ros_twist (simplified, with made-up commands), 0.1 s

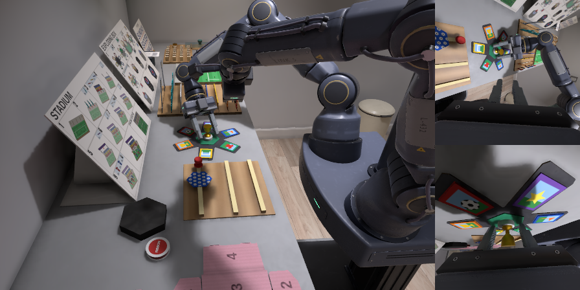R 459 -248 23, -29 65 -71, -91 -40 0, 50. L 409 -110 240, 0 -70 -71, 0 -71 70, 22. Base. Camera 491 612 567, -6 -82 -57, -100 7 1

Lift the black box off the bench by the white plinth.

right_twist: {linear: {x: 0.000, y: 0.000, z: 0.000}, angular: {x: 0.01, y: 0.02, z: 0.00}}
right_gripper: {position: 0.043}
left_twist: {linear: {x: 0.000, y: 0.000, z: 0.000}, angular: {x: 0.00, y: 0.00, z: 0.00}}
left_gripper: {position: 0.022}
cmd_vel: {linear: {x: 0.000, y: 0.000}, angular: {z: 0.00}}
